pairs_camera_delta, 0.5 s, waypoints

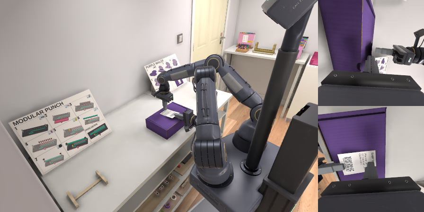R 42 15 1214, 6 84 54, -73 -33 60, 0. L 114 61 1165, -71 -20 68, -17 -88 -44, 0. Base. Camera 1594, -6 -84 -54

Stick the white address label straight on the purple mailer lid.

R: position x=+2 y=+21 z=+12 rotation rx=+0.0 ry=-0.1 rz=+0.1 | L: position x=+1 y=-2 z=-2 grip=+14 | base forward=+0 left=+0 turn_left=+0.0
